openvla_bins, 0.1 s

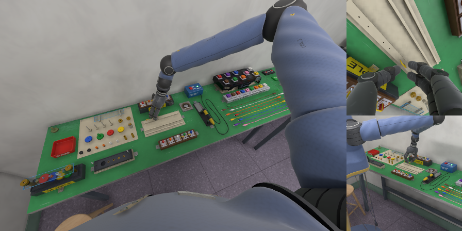R -119 -5 857, -28 67 69, -32 61 -73, 15, tips 0 -20 176, 15 18 178, -15 18 178. Base. Head -5 52. Camera 731, 0 -61 -79

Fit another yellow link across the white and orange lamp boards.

128 128 129 128 128 128 11 128 128 128 128 128 128 128 128 128 128 128 128 128 128
